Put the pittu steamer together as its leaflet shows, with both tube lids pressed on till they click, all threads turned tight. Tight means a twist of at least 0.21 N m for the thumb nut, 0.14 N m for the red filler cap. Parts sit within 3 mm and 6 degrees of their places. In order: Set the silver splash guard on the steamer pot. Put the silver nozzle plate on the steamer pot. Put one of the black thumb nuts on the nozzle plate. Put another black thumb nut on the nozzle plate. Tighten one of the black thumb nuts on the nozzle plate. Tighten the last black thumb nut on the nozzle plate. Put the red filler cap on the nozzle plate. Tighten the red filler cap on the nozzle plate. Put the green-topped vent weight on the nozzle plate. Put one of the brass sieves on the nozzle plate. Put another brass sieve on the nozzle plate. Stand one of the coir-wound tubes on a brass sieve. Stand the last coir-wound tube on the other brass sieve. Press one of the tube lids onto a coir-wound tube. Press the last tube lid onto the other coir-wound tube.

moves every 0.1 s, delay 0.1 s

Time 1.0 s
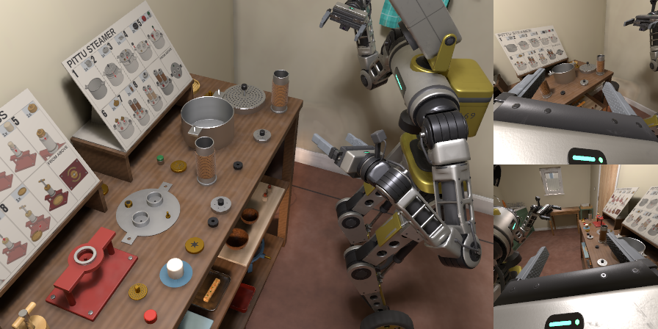C542 R573682610457507410411484542110e620745644 L554692490449507586581536546110e632740437

hold
R500497500 L500497500
R500490500e500491501 L500490500e500491500
R500482500e500482500 L500482500e500482500
R500477500e499477501 L500476500e499477499
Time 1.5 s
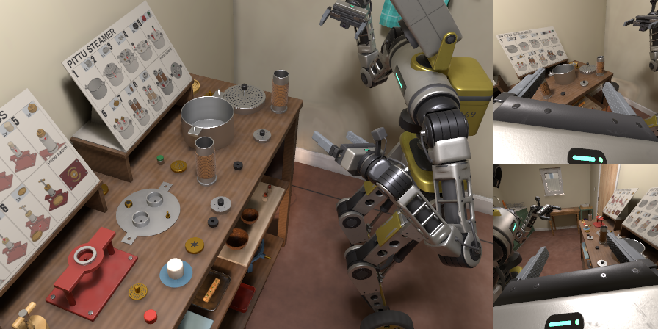C542 R573679610457507410411484542110e620743645 L554689490449507586581536546110e632738437

R500475500e498476503 L500475500e498477497
R500477500e499477502 L500477500e499478498
R500481500e501481498 L500482500e501481502
R500489500e503487494 L500489500e504486505
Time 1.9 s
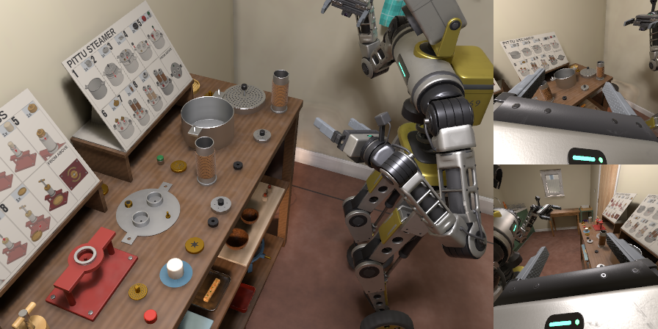C542 R573669610457507410411484541110e619733646 L554679490449507586581536546110e631728436

hold
hold
hold
hold
